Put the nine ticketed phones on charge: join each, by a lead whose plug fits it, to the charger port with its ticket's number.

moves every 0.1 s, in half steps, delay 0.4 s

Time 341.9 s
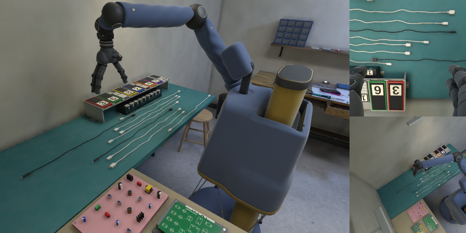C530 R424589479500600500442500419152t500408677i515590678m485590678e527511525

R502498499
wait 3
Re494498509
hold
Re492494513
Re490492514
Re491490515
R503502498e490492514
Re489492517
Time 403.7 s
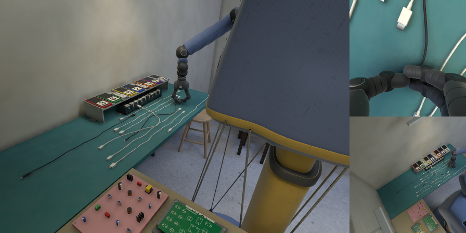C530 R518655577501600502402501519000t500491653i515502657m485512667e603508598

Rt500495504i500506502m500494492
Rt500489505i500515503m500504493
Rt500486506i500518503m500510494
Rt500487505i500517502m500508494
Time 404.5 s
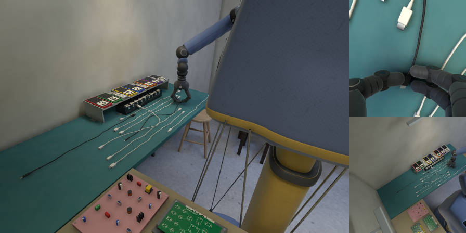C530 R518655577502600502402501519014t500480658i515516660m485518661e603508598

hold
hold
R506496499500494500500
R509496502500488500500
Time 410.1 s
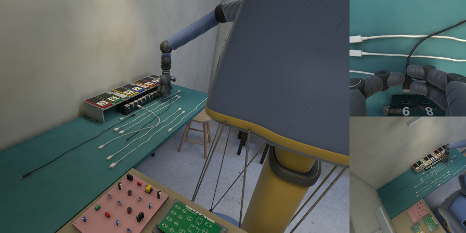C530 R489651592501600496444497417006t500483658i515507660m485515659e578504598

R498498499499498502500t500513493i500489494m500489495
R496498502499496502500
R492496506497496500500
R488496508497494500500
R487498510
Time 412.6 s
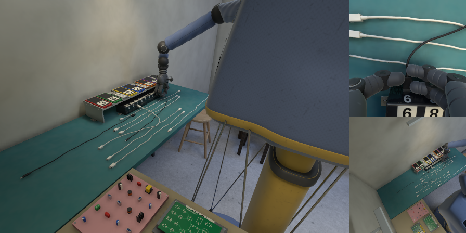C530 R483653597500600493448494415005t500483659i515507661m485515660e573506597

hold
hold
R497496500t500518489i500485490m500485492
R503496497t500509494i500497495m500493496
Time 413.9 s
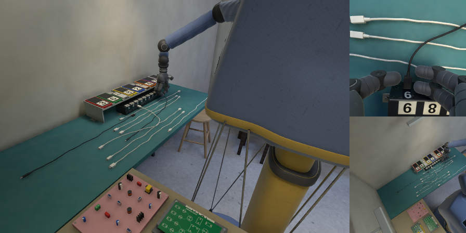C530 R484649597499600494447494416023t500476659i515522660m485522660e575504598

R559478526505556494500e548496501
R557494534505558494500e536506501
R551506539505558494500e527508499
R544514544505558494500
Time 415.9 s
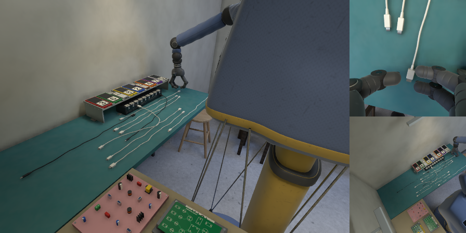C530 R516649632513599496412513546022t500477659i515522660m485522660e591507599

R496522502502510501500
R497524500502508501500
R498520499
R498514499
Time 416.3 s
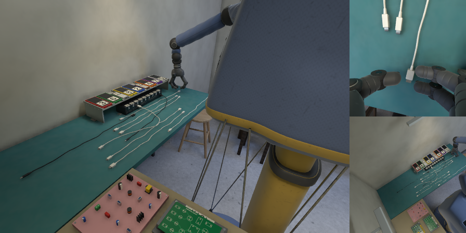C530 R516651633513599496414514549022t500477659i515522660m485522660e590507599

R501508496
R501504496
hold
Ri500500501
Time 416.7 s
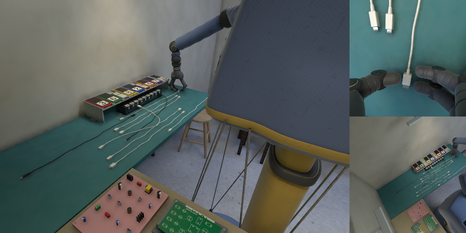C530 R515657633513599496416513553022t500477659i515522660m485522660e587511598

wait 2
Rt500505500i500496501m500495500
R503500497
R504500498i500496501m500495500
Rt500504500i500496501m500495500
Rt500498500i500496501m500495500
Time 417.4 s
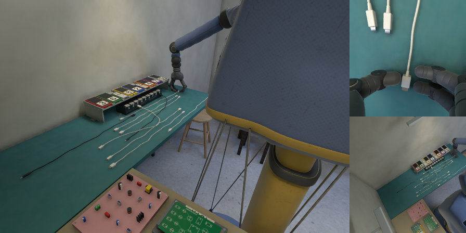C530 R515657633513599496416513553022t500477659i515521659m485521660e587512598

Ri500496501m500495500
Ri500496501m500501500
Ri500496501
Ri500496501
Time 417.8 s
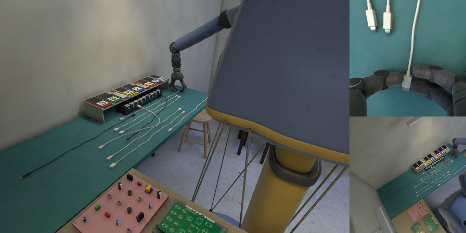C530 R515657633512599496416513553012t500482659i515517659m485516660e587512598

Ri500495500
R503500497i500495500
Ri500495500
Ri500495501
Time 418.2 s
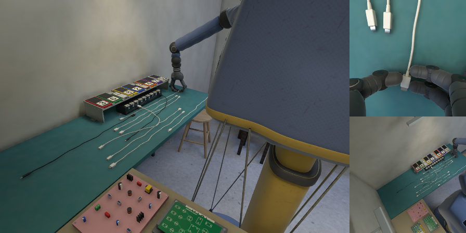C530 R515658633512599496416513553011t500480659i515512660m485514660e587512598

Rt500502499i500501500
Rt500506498i500499499m500498499
Rm500497499
R501500498i500498499
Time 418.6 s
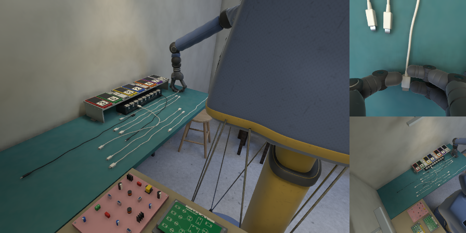C530 R515658633513599496416513553009t500479659i515507660m485515660e587512598

hold
hold
hold
hold
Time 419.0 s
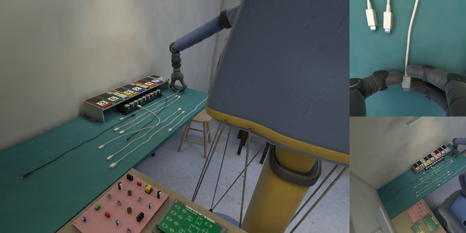C530 R515658633513599496416513553007t500481658i515507660m485515659e587512598

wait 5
R501496498
R501494498
R503490497
R504486495
hold
Rt500504498i500496498m500497499
hold
Rt500505498i500495498m500496499
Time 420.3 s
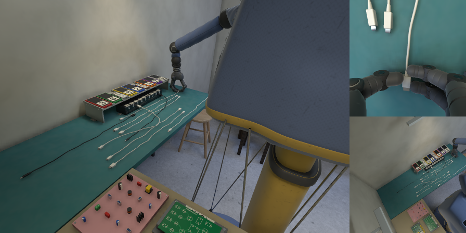C530 R516657633513599496416513553007t500482658i515507661m485515660e588511598

hold
R501498496510500500500t500507497i500494497m500495498
R501500493518500500500i500493496m500494497
R502498494514500499500t500508496
hold
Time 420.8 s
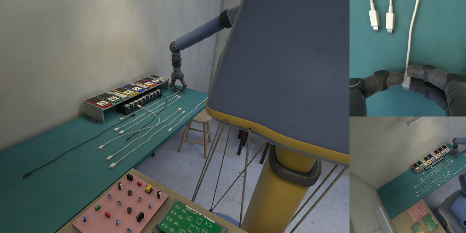C530 R516656633513599496416513553006t500482658i515507661m485514660e588511598

R500498497t500507497i500494497m500495498
Rt500506497
hold
R501500498500494500500t500503498i500499497m500498498
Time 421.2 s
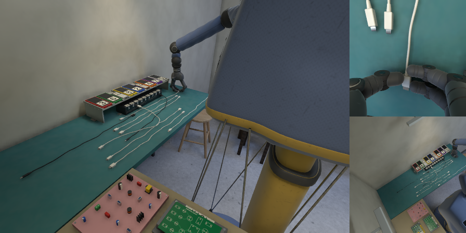C530 R516657633513599505416509554006t500482659i515507661m485514660e590511598

R501502498500490500500t500498499i500508498m500503499
Rt500495501i500514499m500507500
R500500497t500494501i500514500m500508500
R501498496502498501500i500509501m500505501
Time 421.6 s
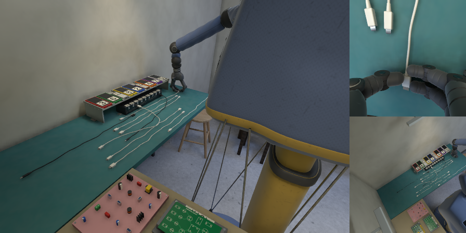C530 R516657633513599505416509554006t500482659i515507661m485514660e590511598

Rt500498500i500507502m500502500
R501496498500500500500
Ri500505502
R501498498t500507500i500498501m500496500
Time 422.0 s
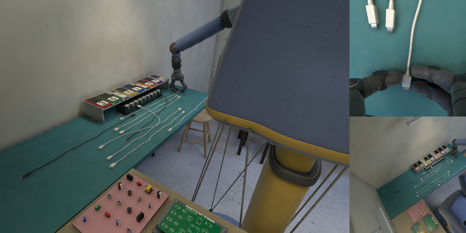C530 R516657633513599505414509550017t500478659i515517659m485519660e590511598

R503500497i500497501m500495500
R504502498i500496501m500495500
Rt500503500i500496501m500495500
Rt500503500i500496501m500495500
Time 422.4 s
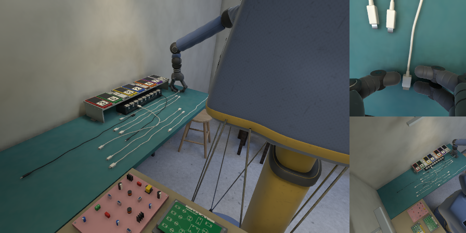C530 R516657633513599505413508549022t500476659i515521659m485521660e590511598

Rt500498500i500496501m500499500
Ri500496501m500501500
Ri500496501
Ri500496501
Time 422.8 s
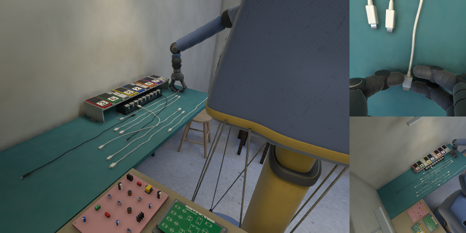C530 R516657633512599505413508549012t500483659i515518659m485516660e591511598

Ri500496501
Ri500496501
Ri500496501
Ri500496501
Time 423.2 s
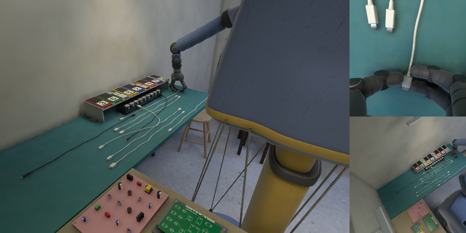C530 R516657633512599505413508549011t500481659i515514659m485516660e591511598

Ri500496501
Ri500496501
Rt500504498i500499499m500497498
Rt500505498i500499499
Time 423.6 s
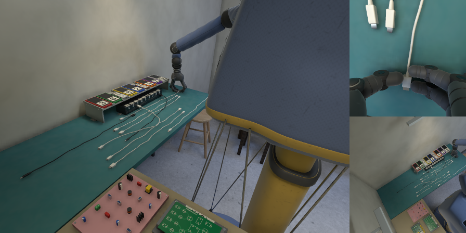C530 R516657633512599505413508549010t500481659i515509659m485516660e591511598

R504500495503500497500i500499499
R503498497505500491500m500497499
R500498497505500491500
hold
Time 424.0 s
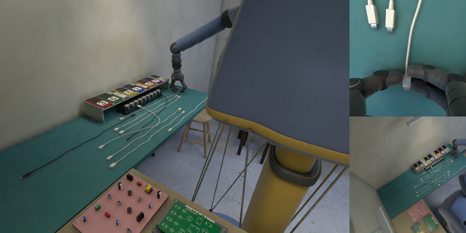C530 R516657633512599505413508550009t500481659i515507660m485516660e591511598

hold
R503498497
R503496497
R503494497
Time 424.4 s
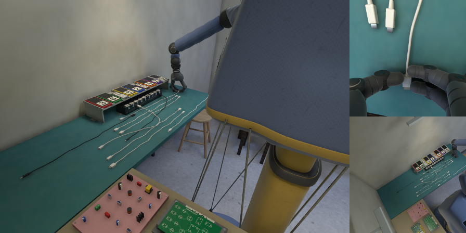C530 R516657633516598507414511550007t500482659i515508659m485515660e587511598

R503492497
R503488497
R504484495t500504498i500496498m500497499
hold
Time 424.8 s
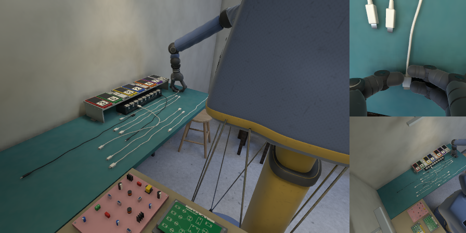C530 R516657633516598507414511550007t500482659i515508660m485515660e587511598

Rt500505498m500496499
Ri500495497m500496498
Rt500506497m500495498
Rt500507497i500494497
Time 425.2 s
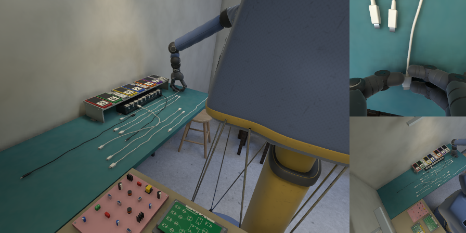C530 R517655633517598508414511550006t500483658i515509660m485515660e589510598

R500502497498500499500i500493497
R500508497497502497500i500493496m500494497
R500506497t500508496i500492496m500493497
Rt500509495m500492496
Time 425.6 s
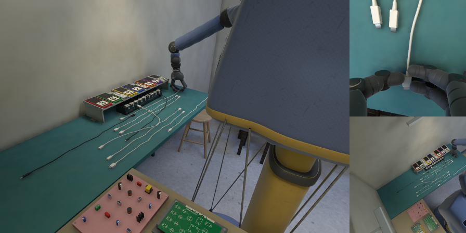C530 R517655633517598508414511550006t500483658i515509660m485515660e589510598

R503498497i500492496
Ri500491495
R503498497500498500500
R501500496500496500500t500507496i500496496m500495497
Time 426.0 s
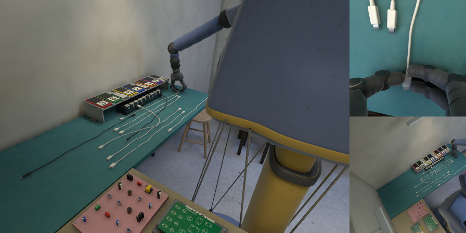C530 R516657633518598506415513550006t500483659i515509661m485515660e587511598

R501500496500494500500t500500498i500504498m500501499
Rt500496500i500510500m500505500
R501498496500498500500t500495500i500511500
Rt500495501i500509501m500505501
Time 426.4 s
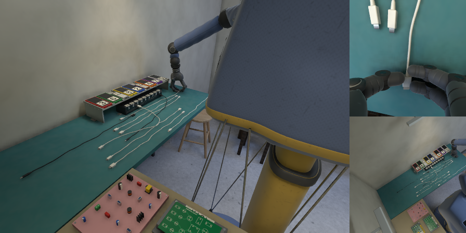C530 R516657633518598506414513550006t500483659i515509661m485515660e587511598

Rt500498500i500507501m500502500
Rt500507500i500498501m500496500
R501500498t500507500
R503502500497500500500m500495500
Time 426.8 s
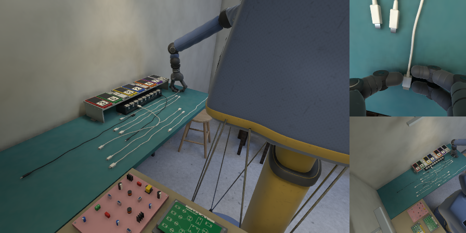C530 R516657632518598506413513547017t500479658i515517659m485519660e587511598

Rt500499500i500496501m500495500
Ri500496501m500499500
Ri500496501
Ri500496501m500501500
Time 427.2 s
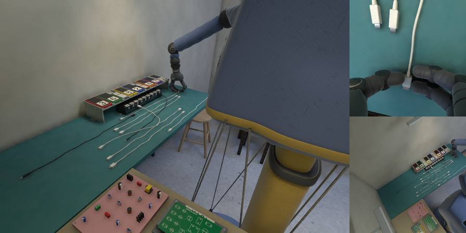C530 R516657633517598506413513547010t500484658i515516659m485516660e587511598

R504500498i500496501
Ri500496501
Ri500496501
Rt500503499i500499500m500498499
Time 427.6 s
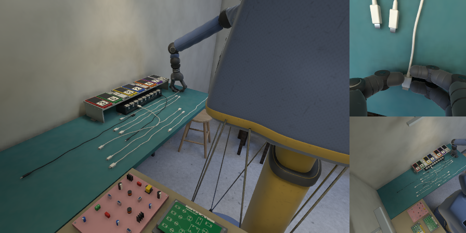C530 R516657633517598505413513547008t500483658i515512659m485515660e587511598

Rt500507497i500496498m500494498
Rt500512494i500493496m500491496
R504498498t500513493i500491495m500490495
R501490496e490496500
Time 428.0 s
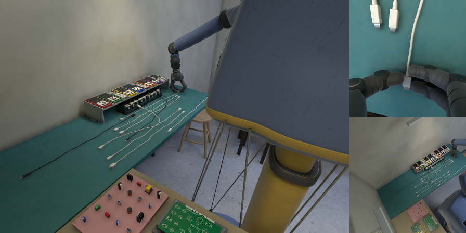C530 R516657633517598505413513547008t500482659i515509660m485516660e587511598

R498482490501502498500m500489495
R489474475500504500500t500511494i500491495m500490495
R482474456500504500500t500509495i500493496m500492496
R471478435
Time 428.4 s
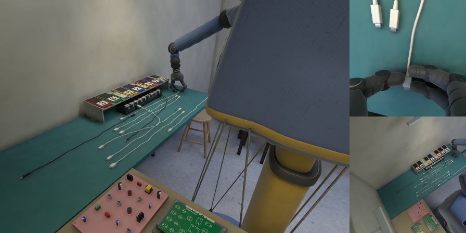C530 R516657633517598505413513547006t500484658i515510660m485515660e587511598

R461484418500498500500m500491496e476500498
R462486408500486500500e470496499
R465482404500472500500
R476478413498460499500
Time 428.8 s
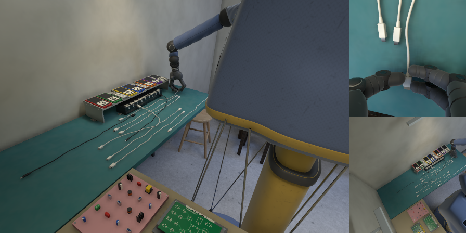C530 R512652624517598505414513549006t500484659i515510660m485515660e587509598

R485476430498450499500
R492478444500442500500t500510494i500491495m500490495
R495480452500440500500t500511494e502486501
R494482456498442499500t500512493i500490494m500488494e497488500
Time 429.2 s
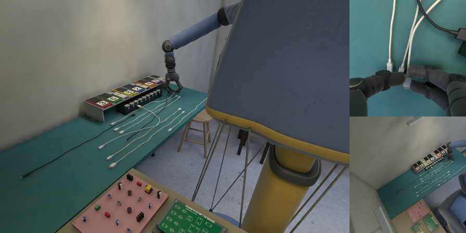C530 R505649604516598509406513531006t500484659i515510660m485515661e583507598

R492484460500440497500e502492501
R489488460500440500500e500490500
R483490460500442500500t500513493
R474492463500442500500
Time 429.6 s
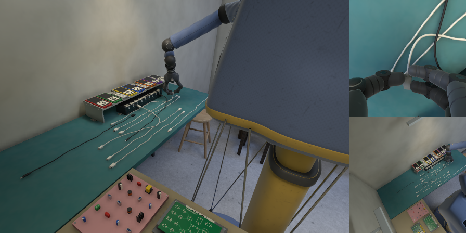C530 R503645595512598515401513492006t500484659i515510661m485515661e583505598

R470500465500444500500
R465506471500448500500
R460512480500456500500
R455520491500468500500e468508497
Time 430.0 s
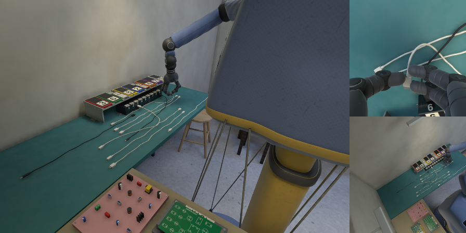C530 R499643587505598519415514449006t500484659i515510661m485515661e583502599

R455522501502478501500e467510496
R465518508502488501500e474508497
R478510508500494503500
R491502505t500511493i500490494m500489494
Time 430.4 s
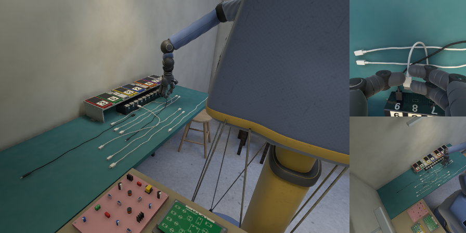C530 R491646582498598519439514422006t500484659i515510661m485515661e578503598

Rt500509495i500492496m500491496
hold
hold
R498498499i500492495
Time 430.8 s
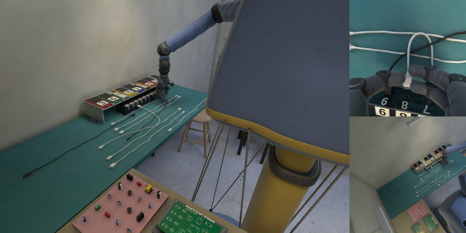C530 R483650584496598520446514417006t500484659i515510661m485515661e572504597

R494498501499500502500
R491496505497500503500
R488496508
R488498508499500502500
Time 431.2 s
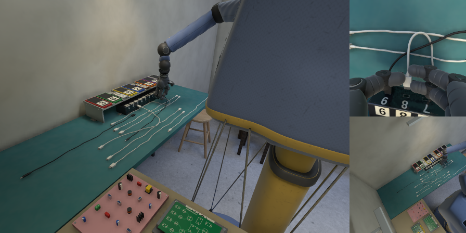C530 R483650584495598520446514417006t500484659i515510661m485515661e572504597

R488498505499500502500
R489498504
R492502504
R494502501
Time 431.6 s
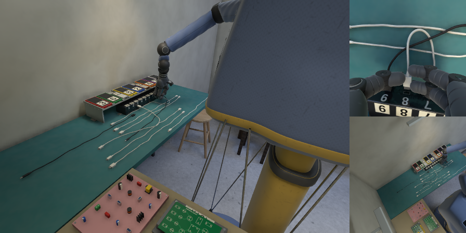C530 R481650586494598518446512417006t500484659i515510661m485515661e572505597

R497502500
R497500500
hold
R497498500
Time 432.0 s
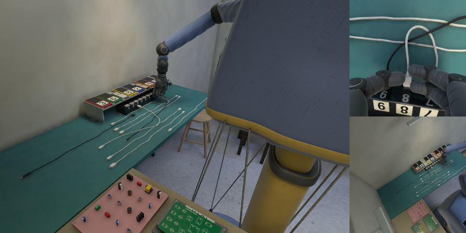C530 R479651587494598517446511416006t500484659i515510661m485515661e571505597

R494496501
Rt500511494i500491495m500490495
Rt500512493i500490494m500489494
Rt500513492i500489493m500488494
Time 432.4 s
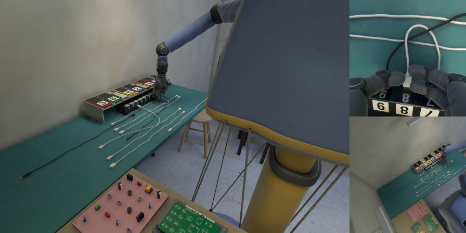C530 R478652587494598518446511416006t500484659i515510661m485515661e571506597

hold
Rt500515491i500487492m500486493
R497496500t500519487i500484489m500483490
R494496501t500520487i500483489m500482490
R492496504
R489496504t500520486
R488496505
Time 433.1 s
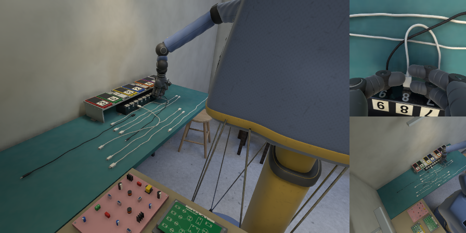C530 R478652587494598518446511416006t500484659i515510661m485515661e570506597

R486496507
hold
hold
R497498500t500511494i500491495m500490496
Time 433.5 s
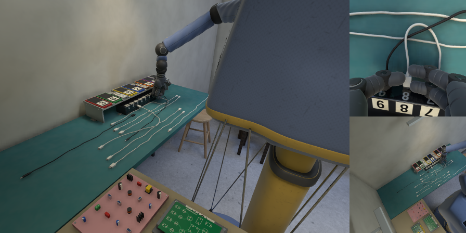C530 R477652588494598517446511416006t500484659i515510661m485515661e569506597

R503498497500500500500t500500499i500499500m500499500
Rt500498500i500502500m500501500
R504496495t500497500i500503500m500503500
R506488492t500496500i500505500m500505500
R510478490500502500500t500493500i500511500m500508500
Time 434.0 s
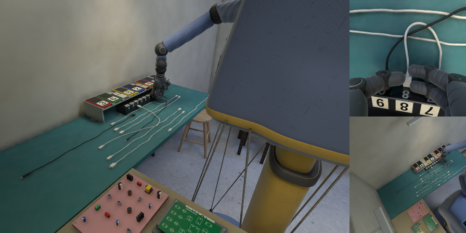C530 R477652588494598517446511416006t500484659i515510661m485515661e569506596

R518470484500512500500t500496499i500509499m500504499e510484503
R529468475501524498500
R537470465500536497500
R542476459498544499500
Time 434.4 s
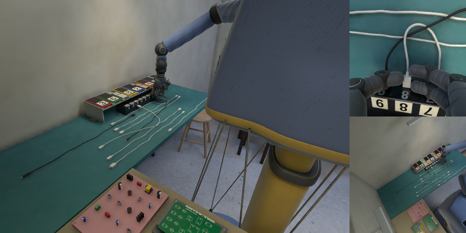C530 R477651588494598517446511416011t500481659i515512661m485517661e570506597

R546482457500552497500
R547486456500558497500e500506500
R545492455500558497500t500501500e496506499
R544496453500558497500e496508499
